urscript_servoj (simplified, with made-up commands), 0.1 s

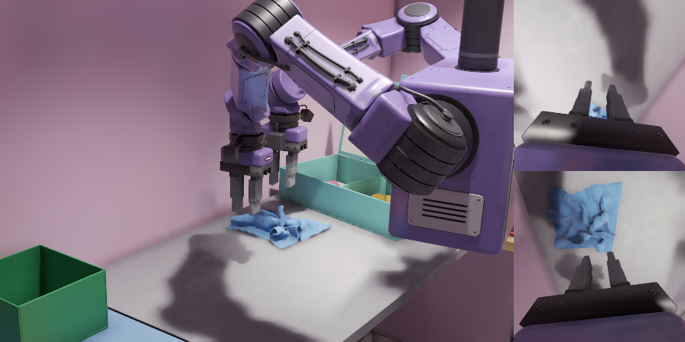R joints 121 47 49 109 -52 -80 -15, 481 -214 141, 0 0 -100, -100 0 0, 30. L joints 123 -6 45 84 -25 -65 -16, 481 -43 132, 0 0 -100, 100 -6 0, 29. Torso joints 759. Base. Camera -162 1193 625, 43 -86 -29, -89 -45 2
right: servoj([2.1131, 0.8146, 0.8561, 1.9019, -0.9060, -1.4011, -0.2695])
right: rq_move(174)
left: servoj([2.1460, -0.0996, 0.7918, 1.4675, -0.4360, -1.1331, -0.2739])
left: rq_move(175)
set_torso([0.759])
set_base([0.000, 0.000, 0.0000])

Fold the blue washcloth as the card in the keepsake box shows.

right: servoj([2.1139, 0.8176, 0.8553, 1.9031, -0.9067, -1.4008, -0.2700])
left: servoj([2.1461, -0.1011, 0.7925, 1.4668, -0.4356, -1.1338, -0.2734])
set_base([0.000, 0.000, -0.0083])
